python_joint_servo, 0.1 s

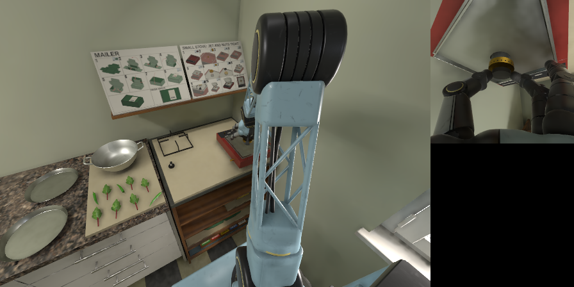R joints 22 16 -10 119 -12 13 -68, 639 -365 142, 41 -35 -84, 66 75 1, 36, tips 0 -32 175, 30 94 176, 0 27 178, -30 94 176. Torso joints 471. Camera 17 165 724, 70 -35 -63, -45 -89 0
arm.servo_j([0.375, 0.284, -0.171, 2.072, -0.206, 0.233, -1.181])
arm.gripper.move(0.036)
arm.move_thumb(0.000, -0.032, 0.175)
arm.move_index(0.030, 0.094, 0.176)
arm.move_middle(0.000, 0.027, 0.178)
arm.move_ring(-0.030, 0.094, 0.176)
torso.move(0.471)

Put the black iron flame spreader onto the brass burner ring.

arm.servo_j([0.366, 0.281, -0.178, 2.076, -0.212, 0.234, -1.175])
arm.gripper.move(0.021)
arm.move_thumb(0.000, -0.018, 0.172)
arm.move_index(0.030, 0.095, 0.176)
arm.move_middle(0.000, 0.006, 0.171)
